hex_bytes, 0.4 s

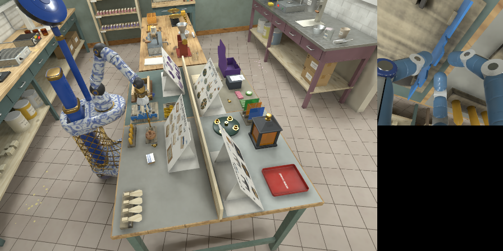R -380 1022 1217, 0 100 -1, 14 -1 -99, 23, tips 0 -20 147, 17 10 146, -17 10 147. Base. Camera 1095, -4 70 72, 100 6 0

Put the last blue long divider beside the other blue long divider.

8047FB8B1800800800F0A80084F8007BA7E28028497CD802800800800
